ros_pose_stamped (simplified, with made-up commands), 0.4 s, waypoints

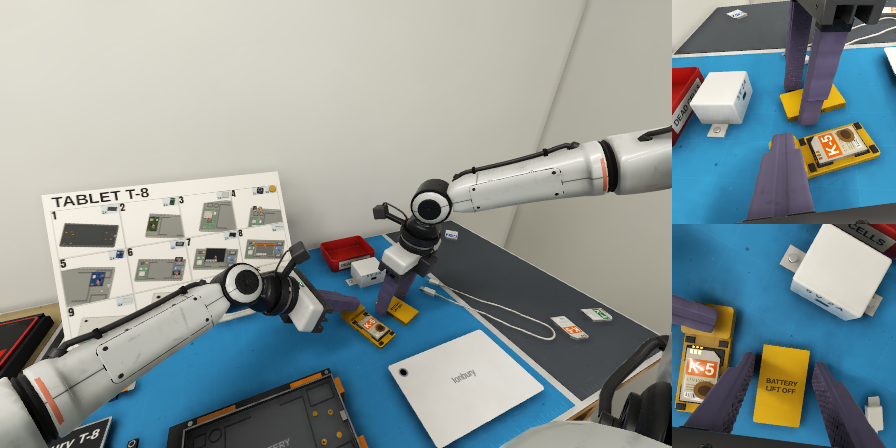R 407 -430 16, 21 1 -98, 7 -100 0, 61. L 442 -345 32, -8 -83 -55, -99 10 0, 0. Base. Camera 140 -57 430, 69 -56 -45, -63 -78 0
right_pose: {position: {x: 0.4065, y: -0.4303, z: 0.0164}, orientation: {x: -0.994, y: -0.034, z: -0.106, w: 0.003}}
right_gripper: {position: 0.0610}
left_pose: {position: {x: 0.4424, y: -0.3452, z: 0.0321}, orientation: {x: 0.591, y: -0.654, z: 0.317, w: 0.350}}
left_gripper: {position: 0.0000}
base: {forward: 0.0000, left: 0.0000, turn_left: 0.000}

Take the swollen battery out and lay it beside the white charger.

right_pose: {position: {x: 0.4038, y: -0.4170, z: 0.0337}, orientation: {x: -0.994, y: -0.034, z: -0.105, w: 0.004}}
left_pose: {position: {x: 0.4419, y: -0.3436, z: 0.0223}, orientation: {x: 0.594, y: -0.659, z: 0.309, w: 0.344}}
base: {forward: -0.0002, left: 0.0000, turn_left: 0.000}
